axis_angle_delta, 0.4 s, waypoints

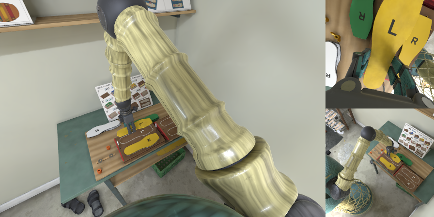R 741 -87 141, 0 0 -100, -99 -15 0, 57. Base. Camera 126 -36 844, 67 -32 -67, -43 -90 0

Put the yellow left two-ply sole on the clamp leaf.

position: -0.1 0.0 -1.5; rotation: 0.43 -0.90 -0.10 0.1; gripper: 5.4
base: 0.0 0.0 0.0
